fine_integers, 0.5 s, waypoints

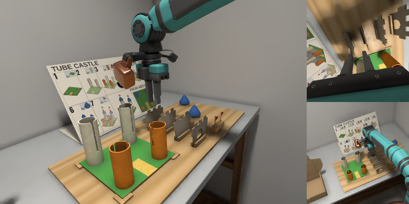R 613 -68 132, 0 0 -100, -97 26 0, 26. Camera 292 397 313, 54 -78 -32, -83 -55 -7
61325,-6771,13219,-19091,24947,95,2593

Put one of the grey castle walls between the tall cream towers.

63298,-9710,11402,-20639,23660,-36,2593
